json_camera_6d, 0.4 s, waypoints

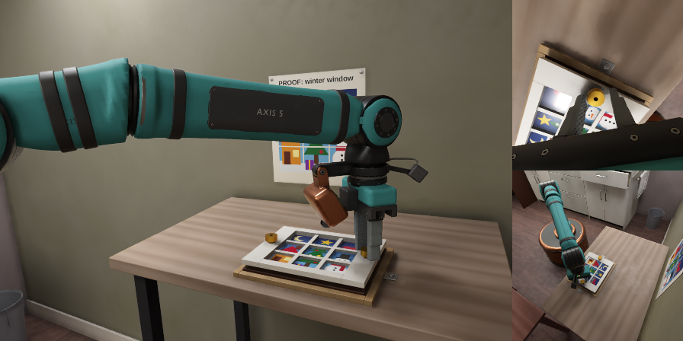R 197 137 648, 6 98 20, 18 18 -97, 36. Camera 326, -6 -98 -20
{"arm": {"position": [0.197, 0.137, 0.648], "rotation": [0.982, -0.091, 0.167, 0.181, 0.183, -0.966], "gripper": 0.036}}

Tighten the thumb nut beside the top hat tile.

{"arm": {"position": [0.197, 0.137, 0.649], "rotation": [0.982, -0.091, 0.167, 0.181, 0.184, -0.966], "gripper": 0.015}}
